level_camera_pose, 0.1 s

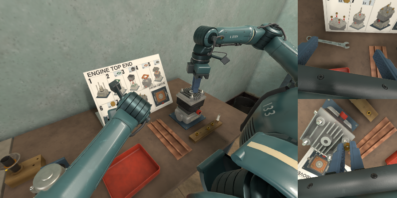R 191 311 504, 0 100 0, -4 0 -100, 12. L -94 342 371, -27 71 65, 92 -1 39, 110. Base. Camera 525, -1 58 81, 100 2 0
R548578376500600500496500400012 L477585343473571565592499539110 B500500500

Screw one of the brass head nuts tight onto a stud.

R546579378500600500498500400008
